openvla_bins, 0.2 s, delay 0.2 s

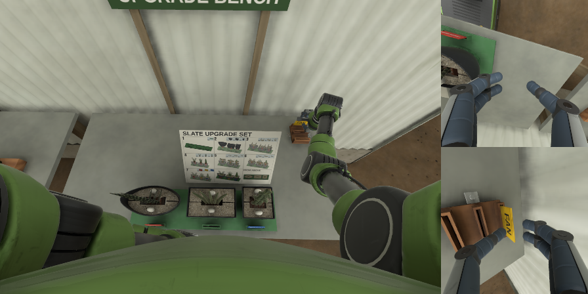R 443 -139 1004, 1 -15 99, 2 -99 -15, 27, tips 0 -22 146, 12 22 147, -12 21 147. L -500 255 682, 0 29 96, -99 15 -5, 40, tips 0 29 146, 12 -28 146, -12 -28 147. Base. Camera 941, 0 -43 -90

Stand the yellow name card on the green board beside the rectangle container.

128 131 136 127 130 127 54 128 128 128 128 128 128 128 128 128 128 128 128 128 128 128 81 128 128 128 128 128 128 128 128 128 128 128 128
